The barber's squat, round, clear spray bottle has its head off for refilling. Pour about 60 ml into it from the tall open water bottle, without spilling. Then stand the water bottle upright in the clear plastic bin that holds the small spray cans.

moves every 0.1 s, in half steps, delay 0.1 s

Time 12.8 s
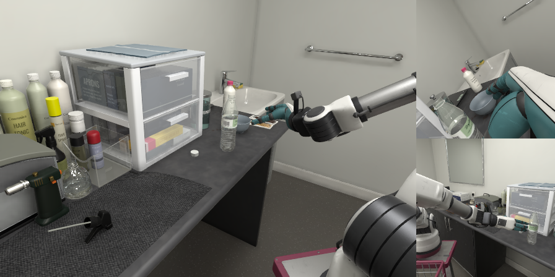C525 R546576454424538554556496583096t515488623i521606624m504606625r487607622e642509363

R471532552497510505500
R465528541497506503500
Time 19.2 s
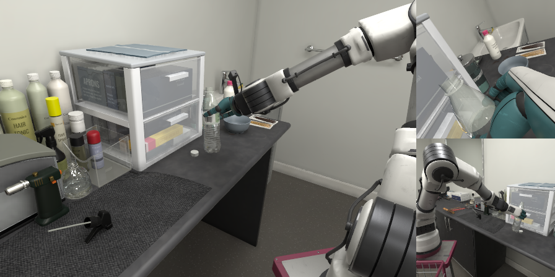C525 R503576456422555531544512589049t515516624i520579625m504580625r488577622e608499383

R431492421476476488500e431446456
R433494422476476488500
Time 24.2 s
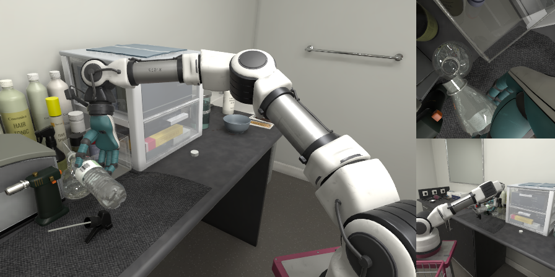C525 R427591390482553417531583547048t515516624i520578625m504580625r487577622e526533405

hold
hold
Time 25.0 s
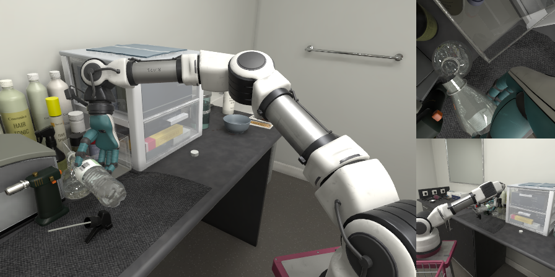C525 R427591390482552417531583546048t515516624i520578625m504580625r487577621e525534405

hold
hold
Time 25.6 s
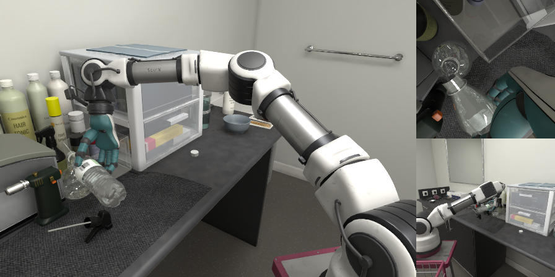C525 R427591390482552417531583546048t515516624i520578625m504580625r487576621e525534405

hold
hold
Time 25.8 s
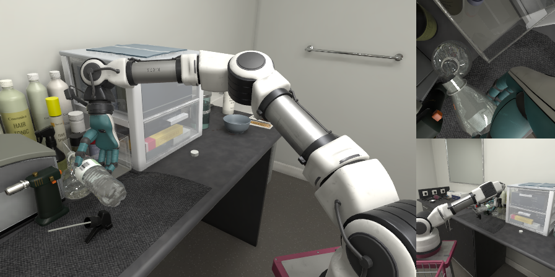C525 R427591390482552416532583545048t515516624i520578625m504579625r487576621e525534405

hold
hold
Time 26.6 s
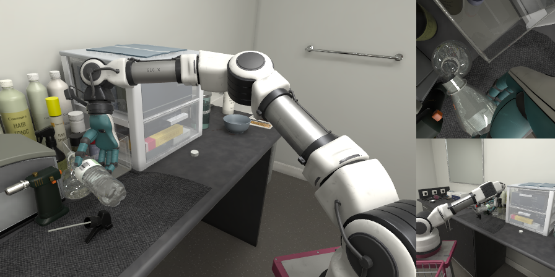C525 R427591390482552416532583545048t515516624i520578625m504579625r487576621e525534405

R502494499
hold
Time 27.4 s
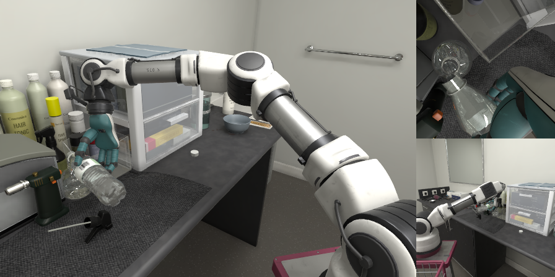C525 R427590390482552416532584545048t515516624i520578625m504579625r487576621e525535405

hold
hold
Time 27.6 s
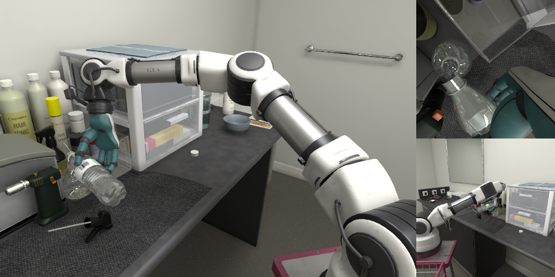C525 R427590390483552416532584545048t515516624i520578625m504579625r487576621e525535405

hold
hold
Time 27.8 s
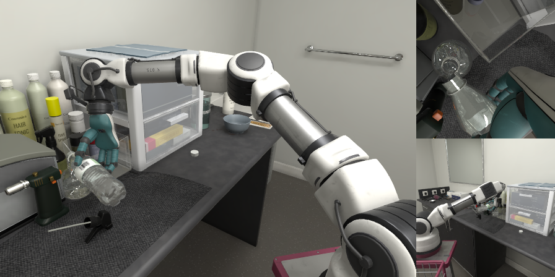C525 R427590390483552416532584545048t515516624i520578625m504579625r487576621e525535405

R502494499499500498500
hold
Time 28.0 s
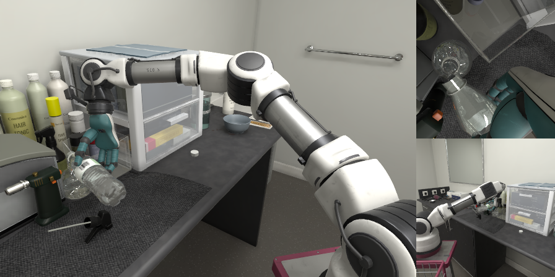C525 R427590390483551416533583544048t515516624i520578625m504579625r487576621e524535405

hold
hold
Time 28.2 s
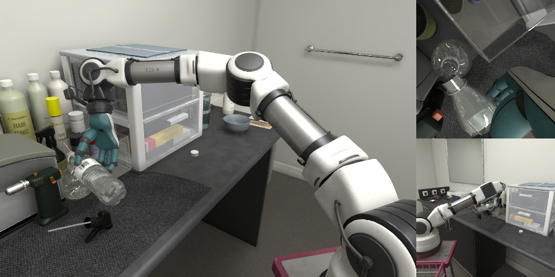C525 R427590390483551416533583544048t515516624i520578625m504579625r487576621e524535405

hold
hold
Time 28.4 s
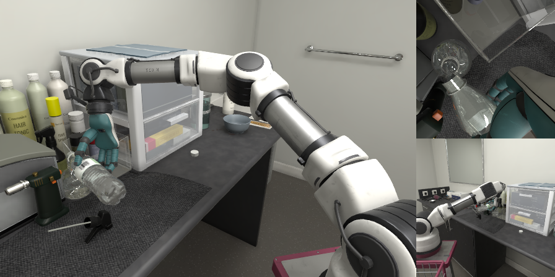C525 R427590390483551416533583544048t515516624i520578625m504579625r487576621e524535405

hold
hold
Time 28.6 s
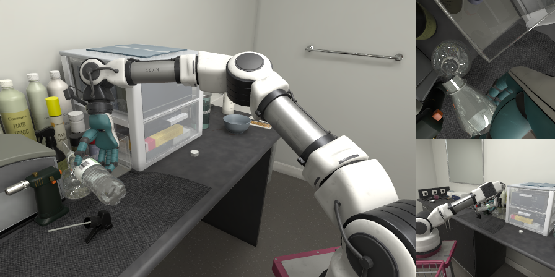C525 R427590390483551416533583544048t515516624i520578625m504579625r487576621e524535405

hold
R504498499503500503500
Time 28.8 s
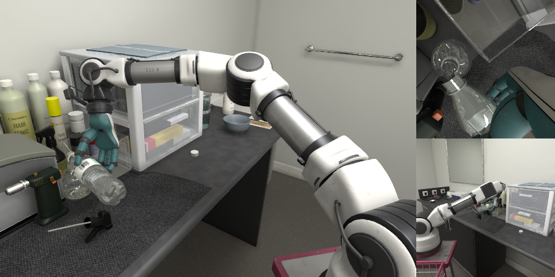C525 R427590390483551416533583544048t515516624i520578625m504579625r487576621e524535405

R504502499508500508500
R504502499511500513500
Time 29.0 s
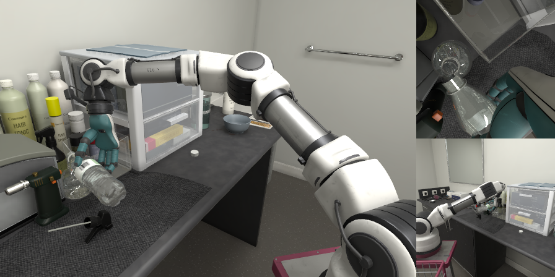C525 R427591390482553417532583546048t515516624i520578625m504579625r487576621e525534405

R505500497513500515500
R507488496513500515500e529472501
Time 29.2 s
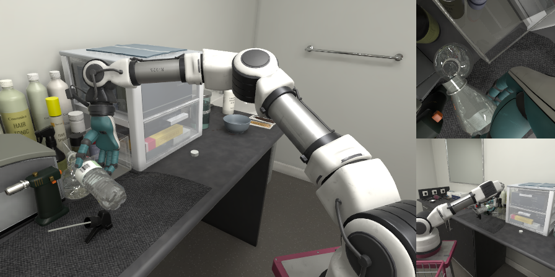C525 R427592390479555419527583550048t515516624i520578625m504579625r487576621e527533406

R510474494511500513500e528466495
R515468487512500511500
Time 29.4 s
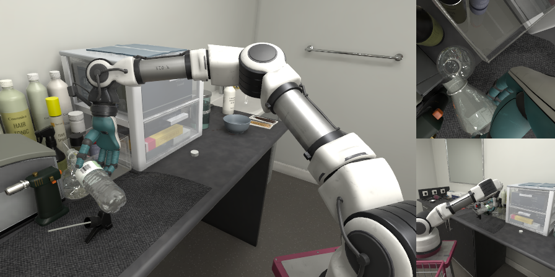C525 R428590390476558422522581554048t515516624i520578625m504579625r487576621e531530406

R523468481511500513500
R528472478510500511500
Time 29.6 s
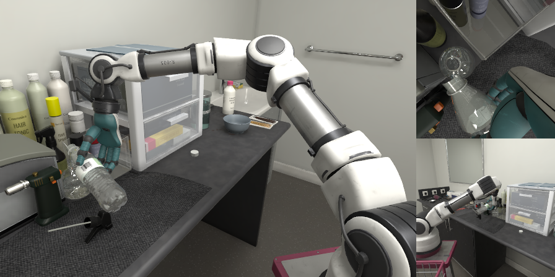C525 R430587388473561426517579559048t515516625i520578625m504579625r487576621e537523405

R526476478508500508500
R521482481506500508500
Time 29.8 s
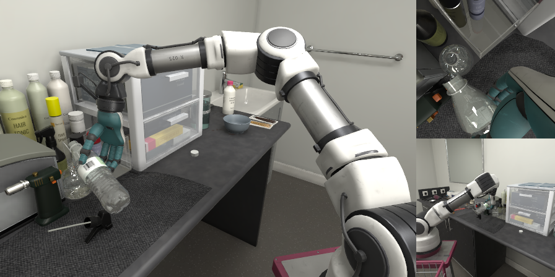C525 R432585386471562427515578561048t515516625i520578625m504579625r487576621e540521405

R520486484503500505500
R513488491
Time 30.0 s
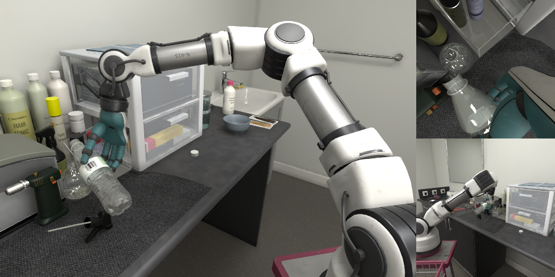C525 R434584384469563429513577563048t515516624i520578625m504579625r487576621e543518404

R505492497500500500500
hold
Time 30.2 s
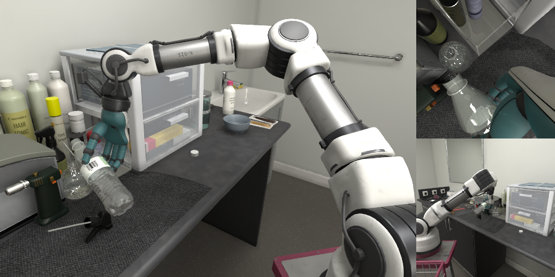C525 R434583383469563429513577563048t515516625i520578625m504579625r487576621e545517404

hold
hold
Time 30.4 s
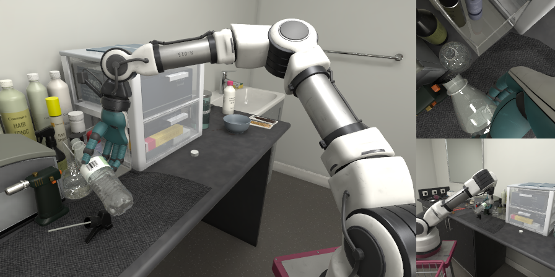C525 R434583384469563429513577563048t515516625i520578625m504579625r487576621e545517404

hold
hold
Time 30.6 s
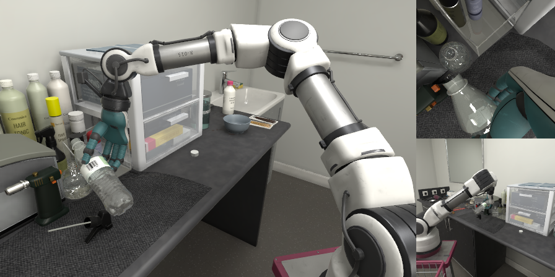C525 R434583384469563429513577563048t515516625i520578625m504579625r487576621e545517404

hold
hold
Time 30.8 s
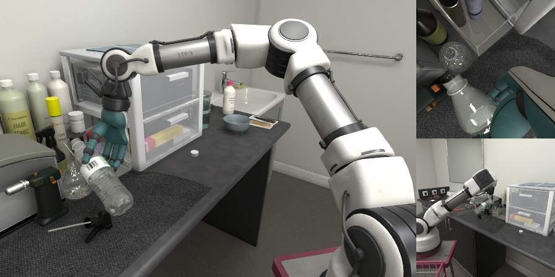C525 R434583384469563429513577563048t515516625i520578625m504579625r487576621e545517404

hold
hold
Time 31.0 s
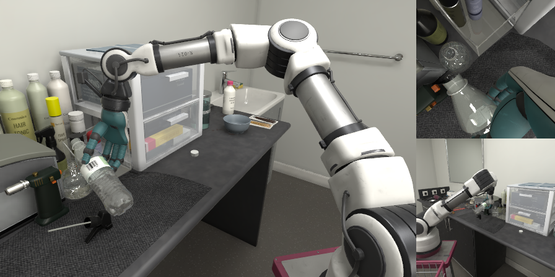C525 R434583384469563429513577563048t515516625i520578625m504579625r487576621e545517404

R501486504505504503500
R499476512511506507500
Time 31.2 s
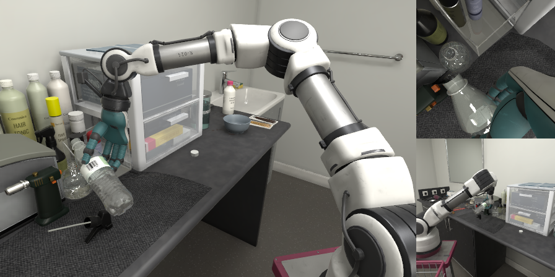C525 R434583384467564430512576564048t515516624i520578625m504579625r487576621e545516403

R498466518516508510500
R495460521520512511500e513458470
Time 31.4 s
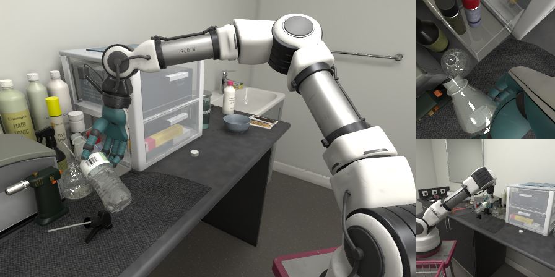C525 R434581386464566434512574567048t515516625i520578625m504579625r487576621e546514402

R494452525523514514500e515448463
R493450529527514515500
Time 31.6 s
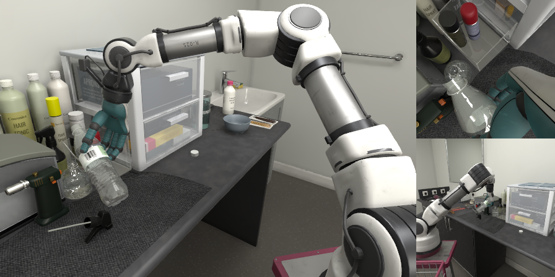C525 R432575389456570443512567574048t515516625i520578625m504579625r487576621e549507397

R492448533527516515500
R492448531527516517500
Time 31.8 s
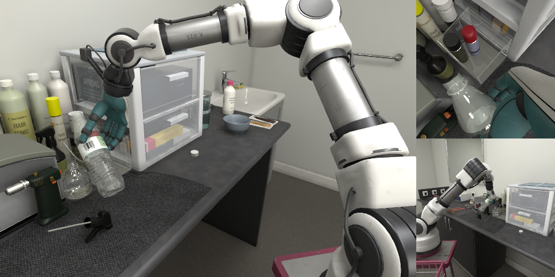C525 R431572393451572451512561578048t515516625i520578625m504579625r487576621e550504395

R493448529529516517500
R493448529529516517500
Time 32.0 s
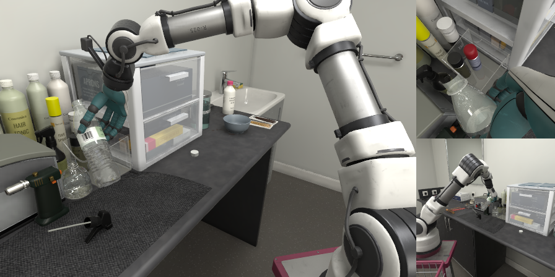C525 R430567397444573462513553584048t515516625i520578625m504579625r487576621e551499390

R491450529529516517500e501456445
R492450531527516517500e495458443
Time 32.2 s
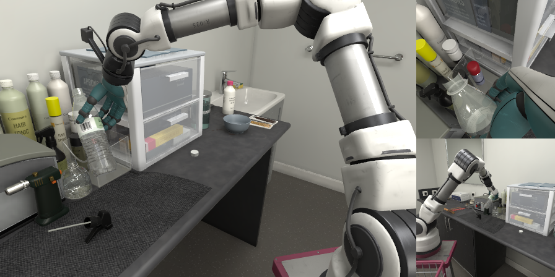C525 R428561401437573474515545588048t515516625i520578625m504579625r487576621e552494384

R491450529529516517500e493464447
R492456531529516515500e489472454
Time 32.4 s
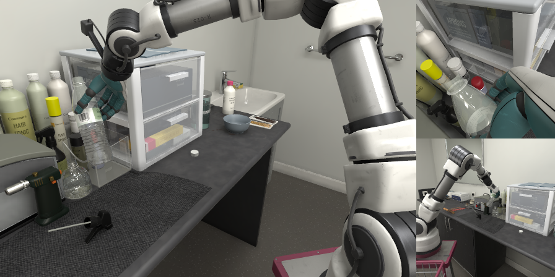C525 R427556405431571485518536591048t515515625i520578625m504579625r487576621e552489378

R492464533529516515500
R491476535527516517500
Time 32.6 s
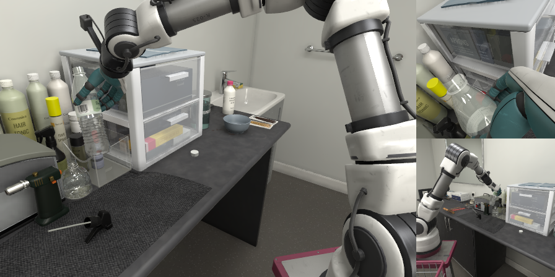C525 R425551410426567500522525594048t515515625i520578625m504579625r487576621e550485371

R491488537529516517500
R490498539529516517500
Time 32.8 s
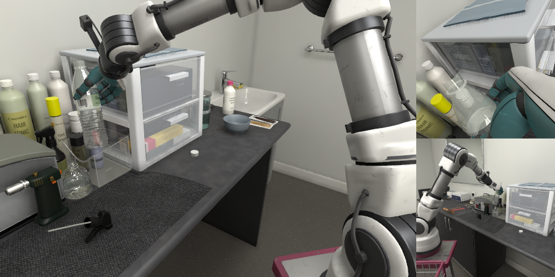C525 R424550414423563509526518595048t515515625i520578625m503579625r487576621e549485369

R490502539529516517500e467520517
R491508537526516519500e468532537
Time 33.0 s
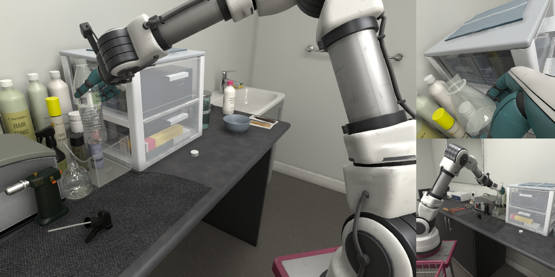C525 R423550419420556520530510595048t515515625i520578625m503579625r487576621e546485369

R491528527521512515500
R493552519516508512500
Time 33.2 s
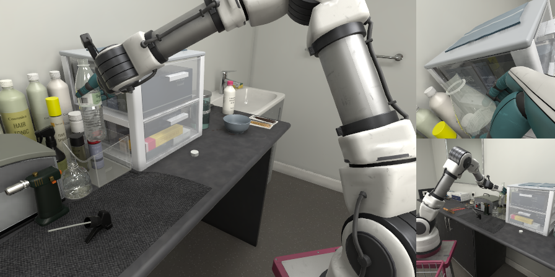C525 R421552423418549529535503594048t515515625i520578625m503579625r487576621e543488372

R498570508e468550554
R503580503501502502500e476558562
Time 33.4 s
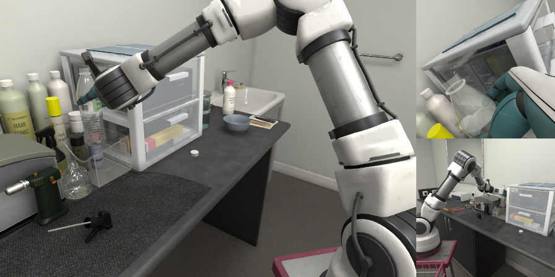C525 R420559425417545533537499593048t515515625i520578625m503579625r487576621e539492377

R504580499
R503568497
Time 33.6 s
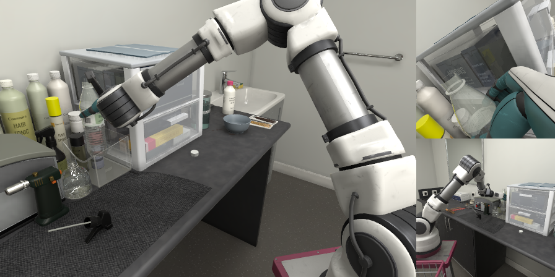C525 R421568425417544534537500593048t515515625i520578625m503579625r487576621e537498383

R503556497
R502548499
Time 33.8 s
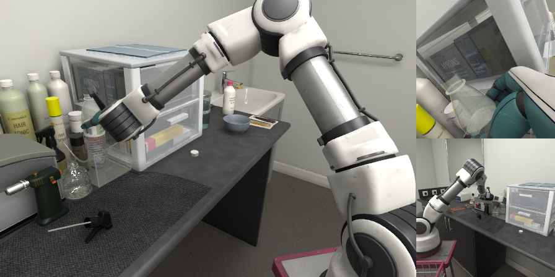C525 R420577425417544534537500593048t515515625i520578625m503579625r487576621e533505388

R502538499
R502526499501500502500
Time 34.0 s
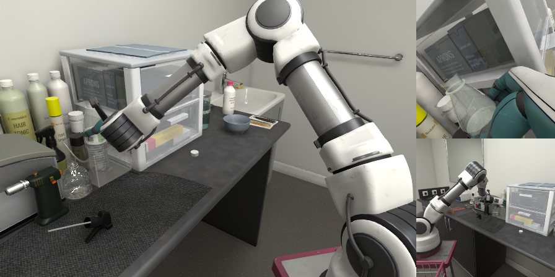C525 R420581425417544534537500593048t515515625i520578625m503579625r487576621e532507390

R502516499
R502508499e499516514
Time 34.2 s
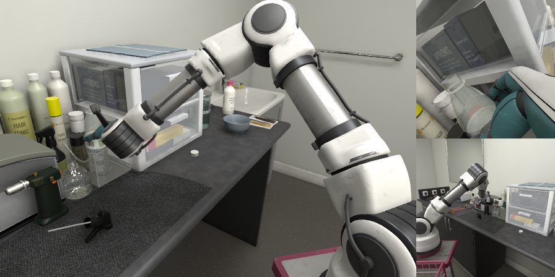C525 R420584425417544534537499593048t515515625i520578625m503579625r487576621e531509391

hold
hold
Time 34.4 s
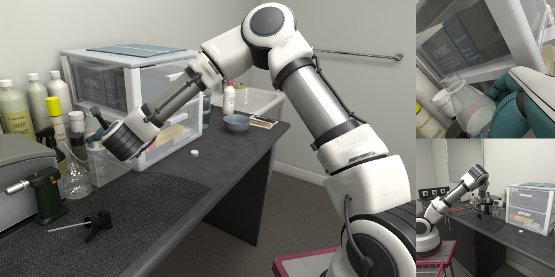C525 R420585425417543534537499593048t516515625i520578625m503579625r487576621e531511393

hold
Rt501534490
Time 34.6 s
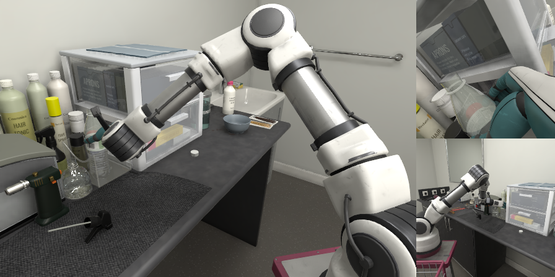C525 R420585425417543534537499593048t516515625i520578625m503579625r487576621e531511393

hold
hold
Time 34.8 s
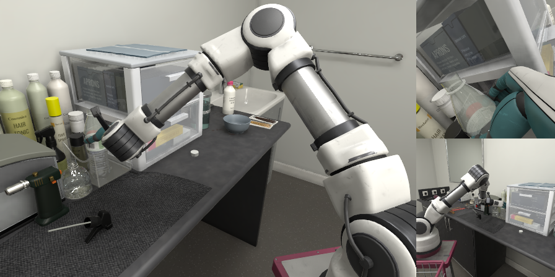C525 R420585425417543534537499593048t515515625i520578625m503579625r487576621e531511393

hold
hold
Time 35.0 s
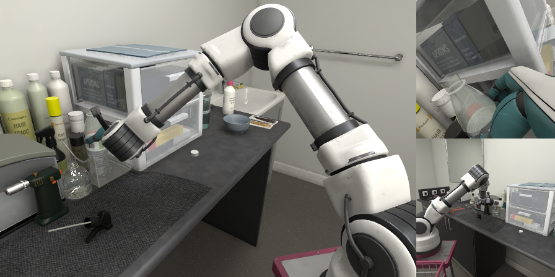C525 R420585425417543534537499593048t515515624i520578625m503579625r487576621e531511393

hold
Rt500520497i500489499m501494499r500498500
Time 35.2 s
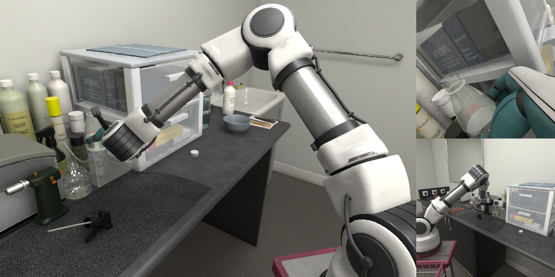C525 R420585425417543534537499593048t515515624i520578625m503579625r487576621e531511393

Rt500502500i500499500m500499500r500499500
Rt500498500i500502500m500502500r500502500
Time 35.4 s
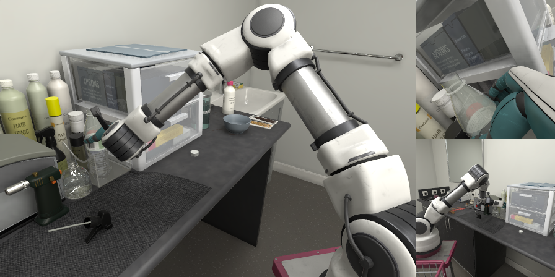C525 R420585425417543534537499593049t515514624i520578625m504579626r487576621e531511393

Rt500497500i500504500m500504500r500504500
Rt501492500i500509500m500509500r500508500
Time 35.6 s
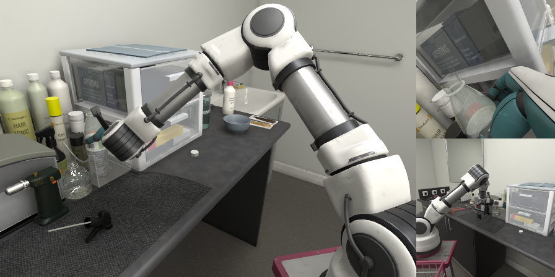C525 R420585425417543534537499593054t514512625i520580625m503581626r487577621e531511393

Rt501489499i500513499m500511499r500512500
Rt500493500i501507500m500505500
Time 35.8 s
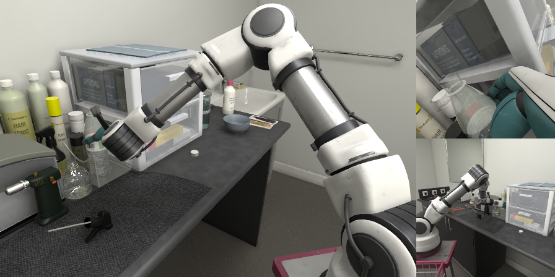C525 R420585425417543534537499593064t515507625i520586625m503587626r487582621e531511393

Rt500499500i501501500
hold
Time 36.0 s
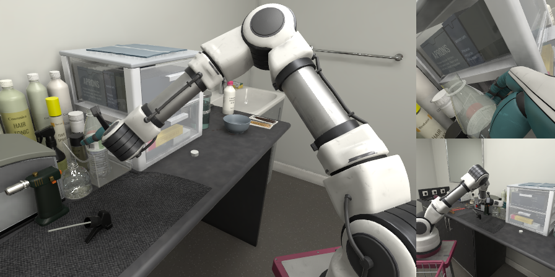C525 R420585425417543534537499593073t515503624i521591625m503590626r487590621e531511393

Ri500498500
hold
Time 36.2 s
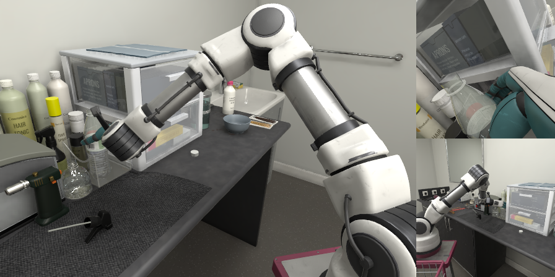C525 R420585425417543534537499593071t515504624i521590625m503589626r487590621e531511393

hold
R510488494t500494500i500507500m501507499r500507500
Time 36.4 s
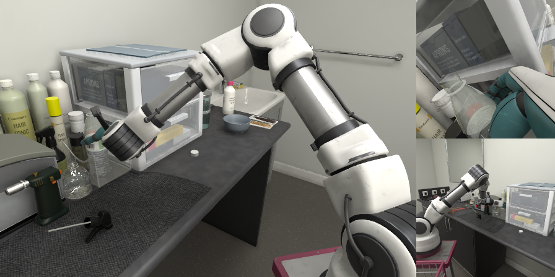C525 R420585425417543534537499593070t515504624i521589625m503589626r487590621e531511393

R521478491
R530468487i500505500m500505500
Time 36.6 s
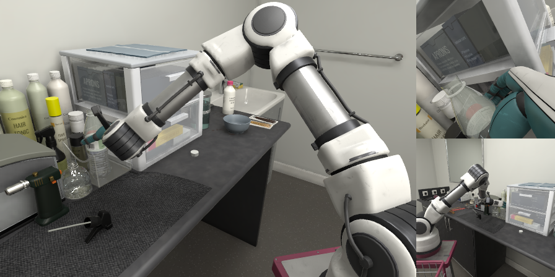C525 R421584424417543534537499593078t515501624i521593625m504593625r487594621e531510393

R539458483
R549450469
